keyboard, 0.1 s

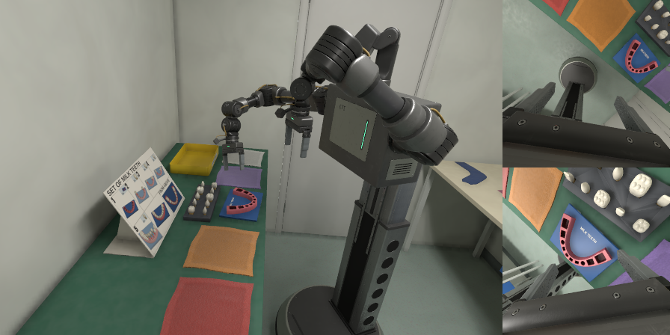R -50 624 1310, 11 91 -41, -66 38 65, 110. L 177 375 979, 0 100 0, -33 0 94, 110. Base. Camera 1588, 2 43 90, 100 -6 0

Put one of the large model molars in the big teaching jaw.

R> a6 f2 s12 i1 q5 j1
